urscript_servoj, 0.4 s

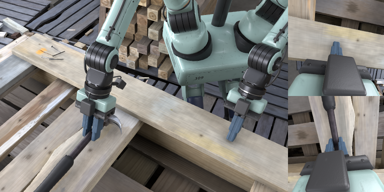R joints 15 10 -28 98 -6 32 2, 315 -542 177, 28 -25 -93, -67 -75 0, 19. L joints -36 39 5 92 -38 31 17, 401 -166 177, 34 -34 -87, -71 -70 0, 0. Torso joints 271. Camera 885 -517 887, -68 15 -71, 20 98 0
servoj([0.2550, 0.1713, -0.4855, 1.7108, -0.1061, 0.5510, 0.0329]) # right
rq_move(203) # right
servoj([-0.6265, 0.6725, 0.0890, 1.6124, -0.6692, 0.5346, 0.2997]) # left
rq_move(255) # left
set_torso([0.271])

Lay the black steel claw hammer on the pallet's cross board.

servoj([0.2738, 0.2173, -0.4824, 1.7220, -0.0800, 0.4976, 0.0321]) # right
rq_move(254) # right
servoj([-0.6225, 0.6972, 0.0839, 1.6080, -0.6700, 0.5293, 0.3011]) # left
